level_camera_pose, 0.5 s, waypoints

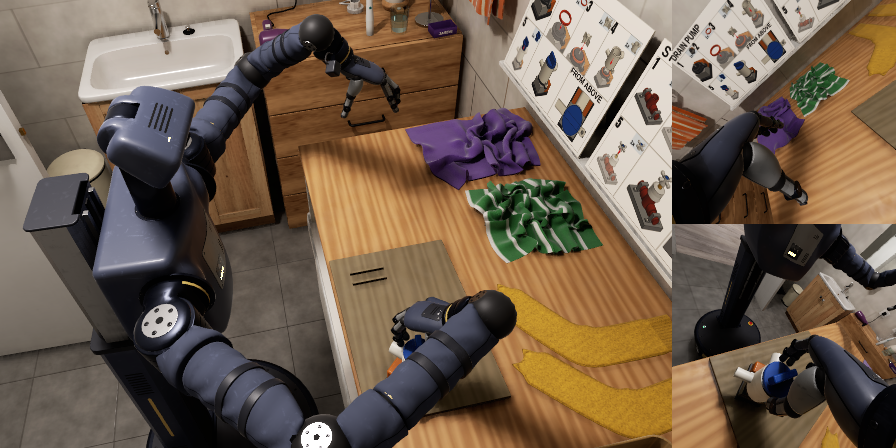R 95 903 543, -2 100 1, -74 -2 67, 60, tips 15 8 125, 23 82 125, 6 83 125, -10 40 66, -21 39 60. L 31 761 1085, 0 100 0, -99 0 -14, 96, tips 15 12 123, 21 -106 124, 4 -106 125, -13 -107 122, -28 -104 102. Camera 1050, -4 72 69, 100 6 0
R524726386498600501426498567060t500500500i500500500m500500500r500500500l500500500 L508690521500600500401500486096t500500500i500500500m500500500r500500500l500500500

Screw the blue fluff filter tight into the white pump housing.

R524726386498600502434498575038t500514499i500492500m500491499l500501499
